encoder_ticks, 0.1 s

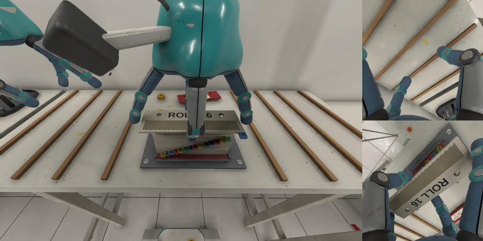R joints 100 26 -92 117 -87 70 -70, 290 -14 115, 0 0 -100, 100 -1 0, 42, tips 0 -28 123, 81 0 119, 0 28 123, -80 0 120. L joints 67 67 -65 126 -94 87 -108, 363 249 123, 0 0 -100, -100 0 0, 57, tips 0 35 124, 96 0 109, 0 -35 123, -96 0 109. Torso joints 485. Base. Head 0 43. Camera 159 0 234, 73 0 -68, 0 -100 0
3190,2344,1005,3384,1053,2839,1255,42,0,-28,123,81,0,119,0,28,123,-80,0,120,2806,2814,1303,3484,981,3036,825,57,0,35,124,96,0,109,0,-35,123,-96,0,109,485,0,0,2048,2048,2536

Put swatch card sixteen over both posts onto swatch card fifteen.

3186,2330,1002,3382,1044,2835,1267,27,0,-22,121,79,0,120,0,19,121,-79,0,120,2806,2814,1303,3485,981,3035,824,57,0,36,123,96,0,109,0,-35,123,-96,0,109,485,0,0,2048,2048,2536
